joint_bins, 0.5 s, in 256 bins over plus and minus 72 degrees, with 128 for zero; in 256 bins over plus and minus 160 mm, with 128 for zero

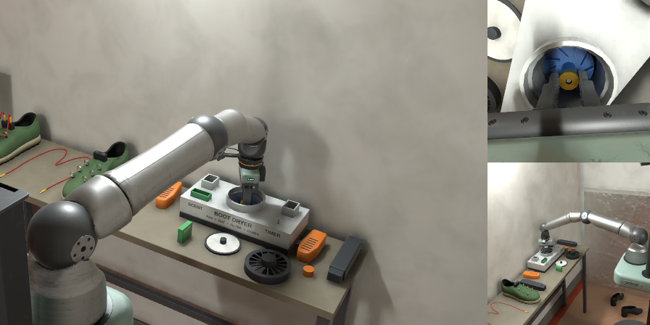R joints 13 76 28 43 -30 65 -111, 753 -38 73, 0 0 -100, 87 49 0, 26. Torso joints 566. Base. Camera -631 -595 975, 82 34 -46, 43 -90 10

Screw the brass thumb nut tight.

127 128 125 127 132 129 168 0 128 128 128 128
